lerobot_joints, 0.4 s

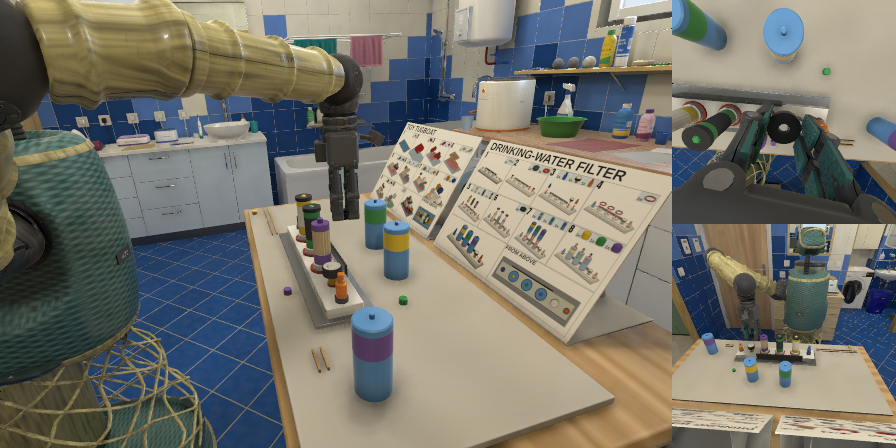R joints 132 36 61 100 -58 -83 53, 719 -136 193, 1 0 -100, 2 -100 0, 39. Torso joints 472. Base. Camera 671 -818 431, 4 93 -37, 100 -6 -5
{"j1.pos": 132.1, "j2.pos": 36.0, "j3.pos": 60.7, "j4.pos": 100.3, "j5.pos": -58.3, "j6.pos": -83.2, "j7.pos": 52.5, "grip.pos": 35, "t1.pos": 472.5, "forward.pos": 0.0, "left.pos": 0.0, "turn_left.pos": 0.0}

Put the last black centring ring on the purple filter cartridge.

{"j1.pos": 132.5, "j2.pos": 34.6, "j3.pos": 61.8, "j4.pos": 103.0, "j5.pos": -57.0, "j6.pos": -82.1, "j7.pos": 56.2, "grip.pos": 32, "t1.pos": 473.6, "forward.pos": 0.0, "left.pos": 0.0, "turn_left.pos": 0.0}
